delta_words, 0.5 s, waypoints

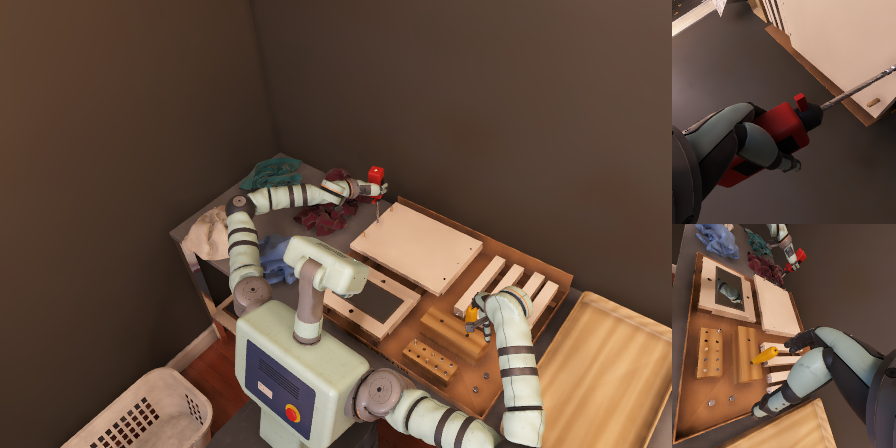R 250 1072 753, 0 100 0, -8 0 100, 81, tips 13 -11 103, 17 89 104, 4 90 105. L 42 1139 1376, 40 32 86, -91 3 42, 17, tips 6 -17 106, 18 -52 102, 3 -41 99. Base. Camera 1373, -6 69 72, 100 9 0

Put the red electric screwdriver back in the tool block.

R right 1 down 1 away 3 tipaway 0t500499500i500501500m500500500 L right 1 down 13 away 4 tipaway 1 cw 1 close 16t505478497i498521491m501513490 B500500500
